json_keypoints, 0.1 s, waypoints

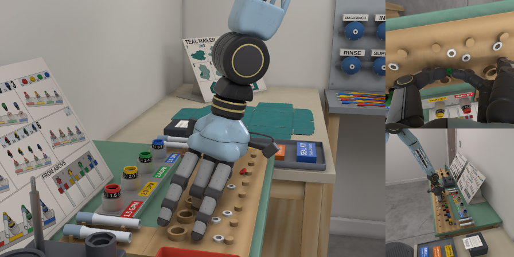R 709 -55 10, 21 -1 -98, 52 85 10, 10, tips 0 -19 158, 30 111 168, 0 14 160, -30 113 166. Camera 844 692 375, -14 -95 -28, -99 15 0
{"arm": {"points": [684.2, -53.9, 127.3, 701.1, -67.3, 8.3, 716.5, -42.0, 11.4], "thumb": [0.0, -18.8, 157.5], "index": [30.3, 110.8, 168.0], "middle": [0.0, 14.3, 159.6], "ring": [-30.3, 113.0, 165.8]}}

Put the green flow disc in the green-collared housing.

{"arm": {"points": [682.3, -64.4, 167.2, 702.1, -73.1, 48.7, 712.4, -56.1, 50.9], "thumb": [0.0, -16.1, 156.2], "index": [30.3, 104.4, 172.0], "middle": [0.0, 10.7, 158.6], "ring": [-30.3, 103.7, 171.7]}}
